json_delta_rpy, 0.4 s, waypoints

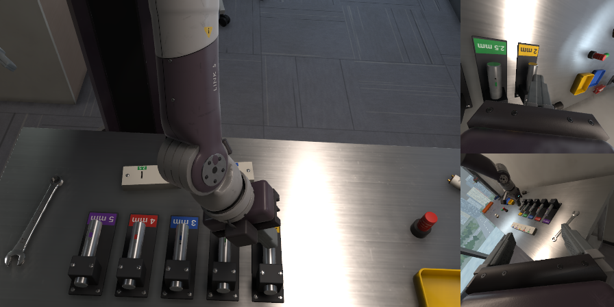R 358 -84 984, 53 76 -39, 65 -65 -38, 94. L 528 366 864, -1 50 -87, 1 87 50, 0. Camera 803 285 1443, -60 3 -80, -2 100 5

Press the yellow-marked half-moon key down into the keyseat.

{"right": {"position": {"x": -0.8, "y": -0.7, "z": 0.3}}, "left": {"position": {"x": -0.4, "y": 0.2, "z": -18.7}, "rotation": {"roll": 0.0, "pitch": -0.1, "yaw": 0.0}}}
